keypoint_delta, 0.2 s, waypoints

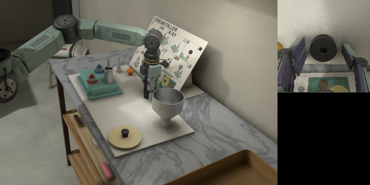R 76 627 1021, 0 100 0, -46 0 89, 67. Camera 664, 2 53 85, 100 -5 0

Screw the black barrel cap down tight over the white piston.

R500500500488500522511500478
